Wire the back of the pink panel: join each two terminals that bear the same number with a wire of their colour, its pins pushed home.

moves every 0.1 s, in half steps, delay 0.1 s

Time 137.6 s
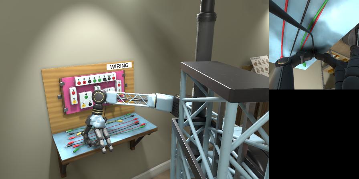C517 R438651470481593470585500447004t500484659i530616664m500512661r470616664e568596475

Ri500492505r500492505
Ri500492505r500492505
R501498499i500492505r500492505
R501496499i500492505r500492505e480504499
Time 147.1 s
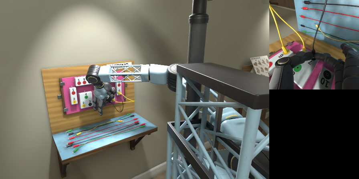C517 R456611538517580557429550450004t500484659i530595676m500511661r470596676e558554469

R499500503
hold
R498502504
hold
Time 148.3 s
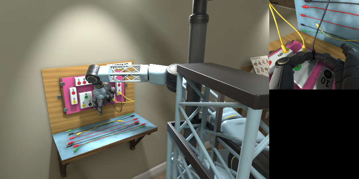C517 R455611540517580557430550450004t500484659i530595676m500511661r470592678e557555468

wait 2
Rt500514491m500480488r500502499
Rt500505497m500493496r500501500
Rt500499500m500500501r500501500
Rm500501500r500501500
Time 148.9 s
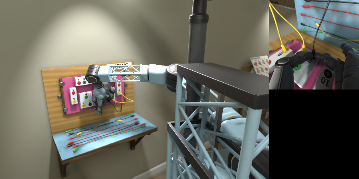C517 R455611540517580557430550450004t500484659i530595676m500511661r470591678e557555468

Rt500498500
Rm500502500
Rt500496500m500504500r500501499
Rt500495500i500510495m500507500r500510495
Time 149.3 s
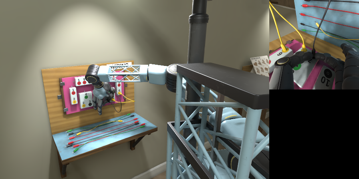C517 R454611540517580557429550450007t500482659i530595676m500513661r470591679e556555468

Rt500497499i500517491m500505499r500524486
Ri500517490r500525485
Rt500500499i500516489r500534476
Ri500514489r500531476
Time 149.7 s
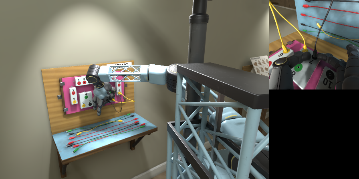C517 R456611541517580557429550451015t500479658i530611667m500518660r470601673e557555468

R492500491i500511492r500530475
R493502486498498501500i500507495r500527476
R495504482r500526475
R500506478m500498500r500529472
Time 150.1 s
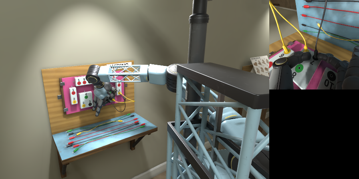C517 R457611541519580557428551452017t500479658i530625657m500519660r470611668e557555468

R501508473m500498499r500528473
R504508471t500501500i500501499m500497499r500528472
R502506472r500527472e504504502
R513504486m500499500r500504495e502506503
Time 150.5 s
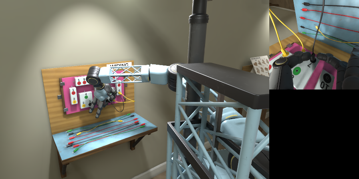C517 R457612537518580557429551451015t500479658i530623658m500518660r470635646e559554469

R515506494i500502498r500492508e499508503
R513504498m500501500r500491510
Rr500493507
hold
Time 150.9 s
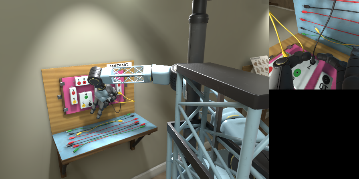C517 R459613536517580557429550450014t500480658i530623659m500518660r470626655e562554470

R499500498i500503497
R498500497r500503497
Rr500504496
hold
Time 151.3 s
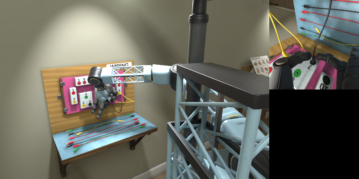C517 R459613536517581557429550450015t500480658i530623659m500518660r470622659e562554470

hold
hold
hold
Rr500503498
